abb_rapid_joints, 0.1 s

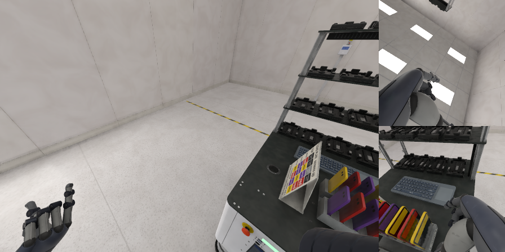R joints 116 117 -58 21 77 -90 -22, 13 -839 173, 49 38 -78, 44 -88 -16, 71, tips 15 -12 123, 15 106 123, 6 43 74, -10 40 66, -21 39 60. L joints -26 14 14 129 -24 44 -28, 405 244 270, 83 11 55, 14 91 -39, 72, tips 15 12 123, 15 -106 123, 6 -44 74, -10 -41 66, -22 -39 59. Torso joints 719. Base. Head -20 34. Camera 133 -31 599, 77 -28 -57, -34 -94 0
T_ROB_R: MoveAbsJ [116.3,117.4,-57.8,21.2,77.1,-90.2,-21.8], vmax, fine, tool0;
T_ROB_R: g_MoveTo 71.2;
T_ROB_R: Set_thumb [15.4,-11.8,122.7];
T_ROB_R: Set_index [15.1,105.6,123.3];
T_ROB_R: Set_middle [6.3,43.2,74.4];
T_ROB_R: Set_ring [-9.9,40.1,66.3];
T_ROB_R: Set_little [-21.1,38.7,59.9];
T_ROB_L: MoveAbsJ [-26.3,14.0,13.7,128.8,-24.1,44.4,-28.4], vmax, fine, tool0;
T_ROB_L: g_MoveTo 71.9;
T_ROB_L: Set_thumb [14.6,12.3,122.9];
T_ROB_L: Set_index [15.1,-105.7,123.5];
T_ROB_L: Set_middle [6.5,-43.5,74.0];
T_ROB_L: Set_ring [-10.1,-40.5,65.7];
T_ROB_L: Set_little [-21.7,-38.8,59.3];
Set_torso [719.3];
Set_base [0.0,0.0,0.0];
Set_head [-20.1,34.4];

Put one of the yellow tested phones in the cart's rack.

T_ROB_R: MoveAbsJ [121.8,118.5,-61.8,22.5,75.2,-88.8,-22.5], vmax, fine, tool0;
T_ROB_R: g_MoveTo 71.1;
T_ROB_R: Set_thumb [15.3,-11.5,123.1];
T_ROB_R: Set_index [15.1,105.8,123.2];
T_ROB_R: Set_middle [6.3,43.3,73.7];
T_ROB_R: Set_ring [-10.0,40.2,65.5];
T_ROB_R: Set_little [-20.9,38.7,60.0];
T_ROB_L: MoveAbsJ [-26.4,14.0,13.7,128.7,-24.0,44.5,-28.4], vmax, fine, tool0;
T_ROB_L: g_MoveTo 71.5;
T_ROB_L: Set_index [15.1,-105.8,123.5];
T_ROB_L: Set_middle [6.5,-44.3,73.3];
T_ROB_L: Set_ring [-10.1,-40.2,65.3];
T_ROB_L: Set_little [-21.5,-38.8,59.3];
Set_base [0.1,0.0,0.0];
